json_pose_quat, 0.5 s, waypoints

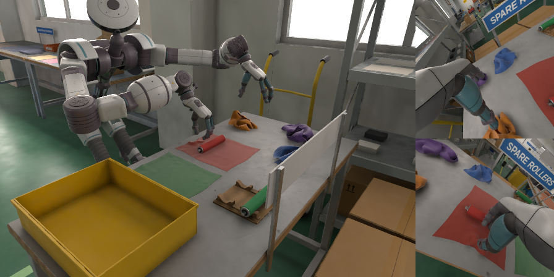R 703 16 903, -4 0 -100, 100 -3 -4, 39, tips 21 28 153, 30 87 154, 5 88 154. L 823 263 1042, -1 0 -100, -100 -7 1, 119, tips 22 14 152, 30 -130 154, 6 -130 154. Base. Camera 1516 -961 1465, -56 71 -42, 78 62 1
{"right": {"position": [0.703, 0.016, 0.903], "rotation": [0.013, -0.717, -0.697, 0.014], "gripper": 0.039, "thumb": [0.021, 0.028, 0.153], "index": [0.030, 0.087, 0.154], "middle": [0.005, 0.088, 0.154]}, "left": {"position": [0.823, 0.263, 1.042], "rotation": [0.003, 0.733, -0.681, -0.001], "gripper": 0.119, "thumb": [0.022, 0.014, 0.152], "index": [0.030, -0.130, 0.154], "middle": [0.006, -0.130, 0.154]}, "base": [0.000, 0.000, 0.000]}

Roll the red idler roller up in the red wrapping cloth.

{"right": {"position": [0.698, 0.015, 0.898], "rotation": [0.002, -0.717, -0.697, 0.006], "gripper": 0.040, "thumb": [0.022, 0.028, 0.153]}}
